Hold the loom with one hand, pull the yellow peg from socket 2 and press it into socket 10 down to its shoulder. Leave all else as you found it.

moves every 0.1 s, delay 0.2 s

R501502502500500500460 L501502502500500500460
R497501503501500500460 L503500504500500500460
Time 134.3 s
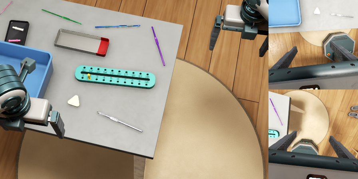C567 R566748386501600500599499485128e616700325 L432739324499600501599501485128e368685278

R491501503502499500460 L505500508500500500460
R479502502505499500460 L509501516500500500460e500502501
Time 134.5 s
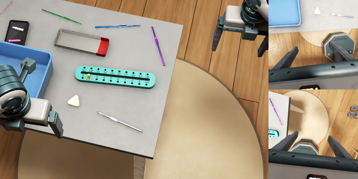C567 R566748386501600500599499485102e617700325 L432739324499600501599501485105e368685278

R466503501509498500460 L514501526500500500460e505496509
R452504500513497500460 L519503536499500500483
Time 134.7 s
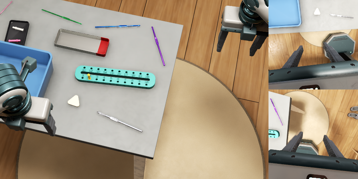C567 R563748386501600503599500486050e616700325 L433739326499600501599501485051e368683280

R441505500516496500460 L523503544
R434506500518495500500 L526505548
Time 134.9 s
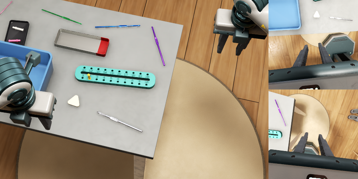C567 R558748386501600507599500487026e615700325 L434739330499600501599501485034e370683282

R431507499519495500500 L527506551
R431508499519495500500 L527508551e521483524
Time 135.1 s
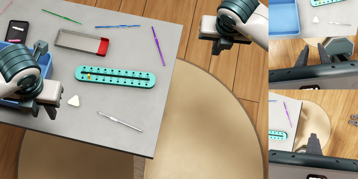C567 R545749385501598520599501490000e611701326 L439740339499600499599501485034e376677291

R431508498519495500500 L526509551
R431509498519496500500 L526512551
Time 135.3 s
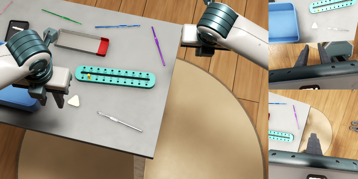C567 R534750385501595531600501492000e607701328 L443741347499600499599501485034e381675298

R430510498519495500500 L526514550
R430512498519495500500 L525518550
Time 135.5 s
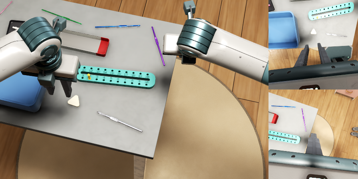C567 R522751384501591541600501495000e600702329 L447743355499600499599501485034e387672305

R431513498519495500500e450501503 L524521549e521498521
R431515497519495500500e446504502 L523526546e520500519
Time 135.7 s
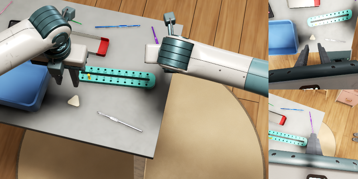C567 R511753384500586551600501498000e593702330 L451745363499600499599501485034e393672311

R432516497520495500500e443506499 L522532543e518503517
R439518497518496500500 L517535535e512507513
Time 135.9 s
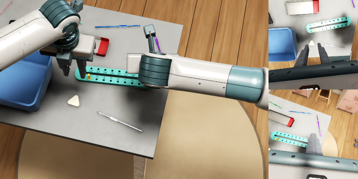C567 R499755383499580560600501501000e584704330 L455749371499600499599500485034e399673317

R449518498516496500500 L512535526e504508506
R464518499512497500500 L507530516501500499500e496505499
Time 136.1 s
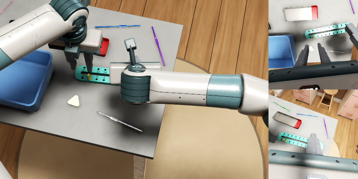C567 R488758383497573568600501503000e575707330 L458755377499600499599501485034e404675322

R477516500508498500500 L504522508e490501493
R489512500505499500500 L503514504e488498491
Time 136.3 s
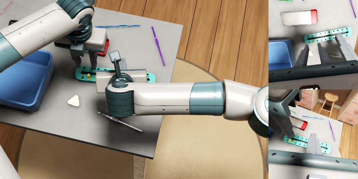C567 R483760382497569573600500505000e572708329 L459759380499600499599501485034e405676324

R495507501 L502507503
hold
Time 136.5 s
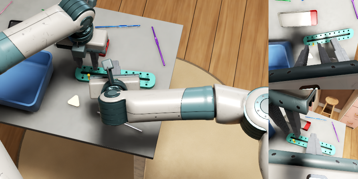C567 R479763382496565576600500506000e566711329 L460763381500600500599500485034e406678325

hold
hold
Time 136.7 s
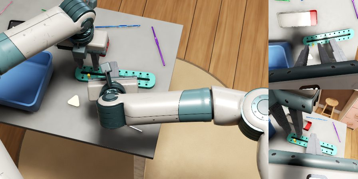C567 R478763382496564577600500506000e566711329 L460763381500600500599500485034e406679325

hold
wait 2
R501503502 L501502503
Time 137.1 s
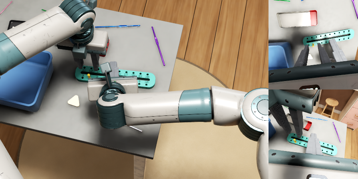C567 R478763382496564577600500506000e566711329 L460763381500600500599500485034e406679325

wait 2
R501502502
L501501502
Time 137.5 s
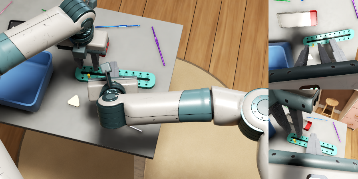C567 R478763382496564577600500506000e566711329 L460763381500600500599500485034e406679325

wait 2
R499501497 L500501498500500501490
R497502493 L498502494
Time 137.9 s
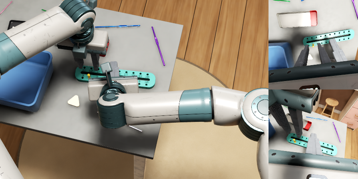C567 R479764382496564577600500506000e566711329 L460763381500600500599500485034e406679325

R496510492 L498511493
R497521493 L498522494
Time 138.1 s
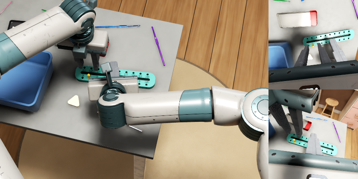C567 R478764382496564577600500506000e566711329 L460764381500600500599500485024e406679325

R498530497 L499530497
R499532499 L500532500
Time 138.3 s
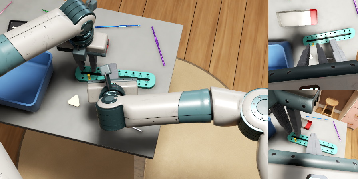C567 R478764380496564577600500506000e566711329 L460764380500600501599501485024e405679325

R500526500 L501527501
R500520500 L501523501
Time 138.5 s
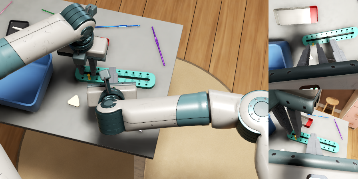C567 R477768379496564577600500506000e565714328 L459769378499600500599501485024e405681325

R500515501 L501516502
R500514501 L501512502500500500495
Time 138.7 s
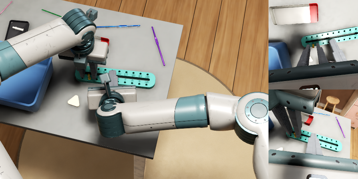C567 R477774379496564577600500506000e564717328 L459774378500600500599500485024e405685326

R500514501
R500514501499499500500 L501504502500500500491
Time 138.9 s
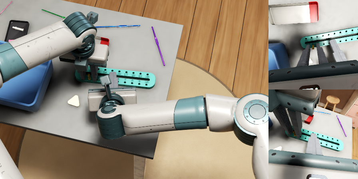C567 R477776379496564577600500506000e564718328 L459777378500600500599500485024e405686326

R501516501
R501517502
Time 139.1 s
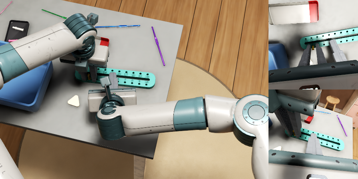C567 R477776379495563577600500506000e564719328 L459778378500600501599500485014e405686326

hold
L500502503
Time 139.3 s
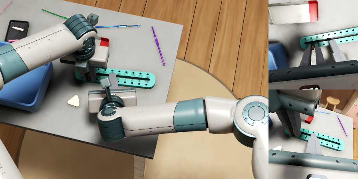C567 R477776379495563578600500506000e564719328 L459778378500600501599500485014e405686327

L500502503499500500486e488488488
hold
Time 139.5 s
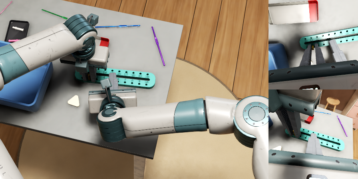C567 R477776379495562578600500507000e564719328 L459778378500600501599500485014e405686327

hold
hold
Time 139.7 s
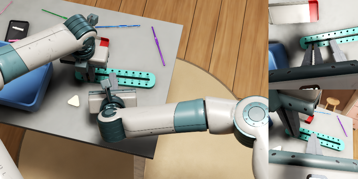C567 R477776379495562578600500507000e564719328 L459778378500600500599500485007e405686327

hold
hold
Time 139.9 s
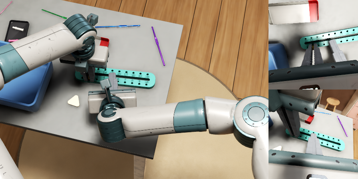C567 R477776379495562578600500507000e564719328 L459778378500600500599500485007e405686327

L501499503
L501496503
L501492503
L501488503
L501482503
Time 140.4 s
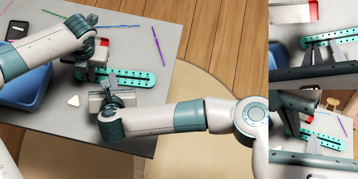C567 R477776379495562578600500507000e564719328 L459778378500600500599500485007e405685327

L501479504
L504482507
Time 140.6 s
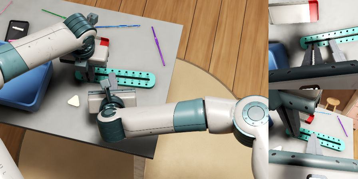C567 R477776379495562578600500507000e564719328 L459776378500600500599500485007e405684326

L509485511
L524484515
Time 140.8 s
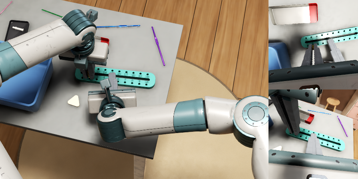C567 R477776379494562578600500507000e564719328 L460772378500600501599500485007e405683326

L540483515e518479505
L553487511e525478508
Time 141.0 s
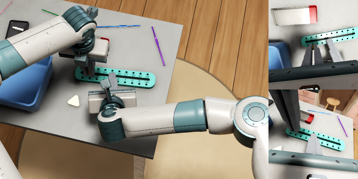C567 R477776379494562578600500507000e564719328 L461769380500600500599500485007e408682327

L559493505e528479509
L560500499e527482508
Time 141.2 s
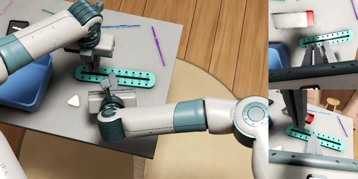C567 R477776379495562578600500507000e564719328 L466766381500600500599500485007e411681329

L560505495e526484507
L559512490e526487507
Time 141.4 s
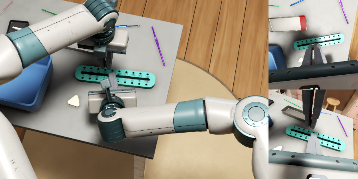C567 R477776379494562578600500507000e564719328 L478764382499600500599501485007e421678334

L556517487e524490506
L544523484e516492503
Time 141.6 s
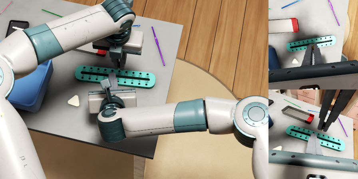C567 R477776379494562578600500507000e564719328 L485764381499600500599501485007e424678335

L532524485
L518522487
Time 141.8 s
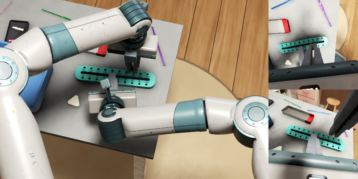C567 R477776379494562578600500507000e564719328 L495767379499600500599501485007e431678338

R502517501 L509517492
hold
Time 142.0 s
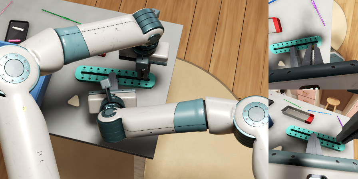C567 R477776379494562578600500507000e564719328 L502771375499600500599501485007e435680340

L502506500
hold
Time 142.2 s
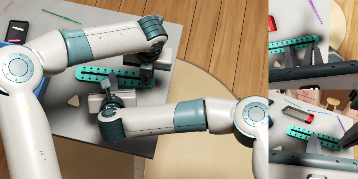C567 R477776379494562578600500507000e564719328 L503774373500600500599500485007e435681340

hold
L501503503
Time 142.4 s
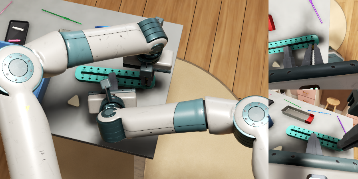C567 R477776379494562578600500507000e564719328 L503774373500600500599500485007e435681340

hold
hold
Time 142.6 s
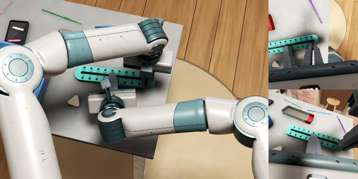C567 R477776379494562578600500507000e564719328 L503774373500600500599500485007e435681340

hold
L501503504
hold
L501503504
hold
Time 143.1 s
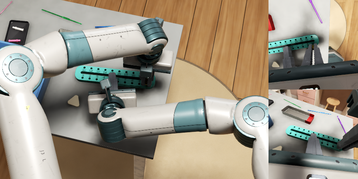C567 R477776379494562578600500507000e564719328 L503774373500600500599500485007e435681340

hold
L501503503500500500500
L501504503
L501506503
L501507503500500500500
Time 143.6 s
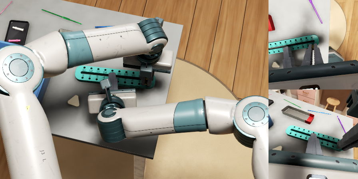C567 R477776379494562578600500507000e564719328 L503775373500600500599500485007e435681340

L501509503
L501511503
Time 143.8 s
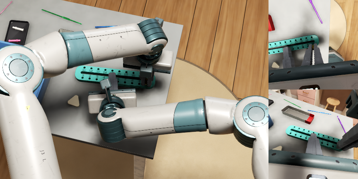C567 R477776379494562578600500507000e564719328 L503775373500600500599500485007e435682340

L501513502
L501514501500500500500
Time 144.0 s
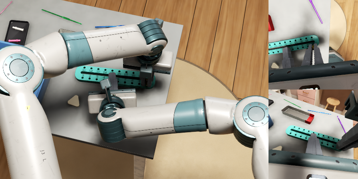C567 R477776379494562578600500507000e564719328 L503776373500600501599500485007e435682340

L501516502
L500517503
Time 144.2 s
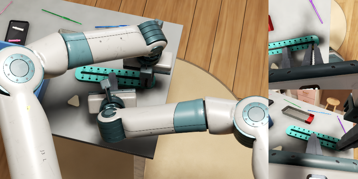C567 R477776379494562578600500507000e564719328 L503777373500600501599500485007e435682340

L500517503
L500515502
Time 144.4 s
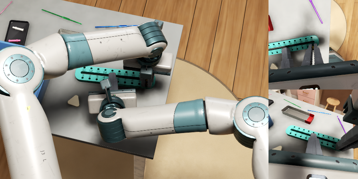C567 R477776379494562578600500507000e564719328 L503777373500600502599500485007e435683340

hold
L500514503
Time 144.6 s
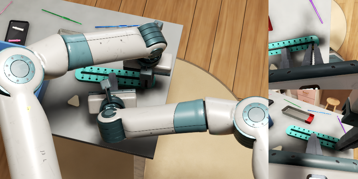C567 R477776379494562578600500507000e564719328 L503778373500600501599500485007e435683340

L500511503
L500507503
L501503503
L501501503
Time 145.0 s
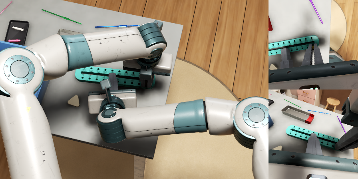C567 R477776379494562578600500507000e564719328 L503778373500600501599500485007e435683340

L501500503
hold
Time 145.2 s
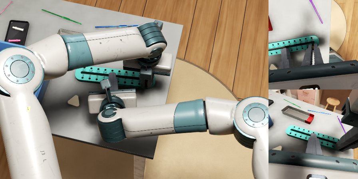C567 R477776379494562578600500507000e564719328 L503778373500600501599500485007e435684340

hold
L501501503500500500523
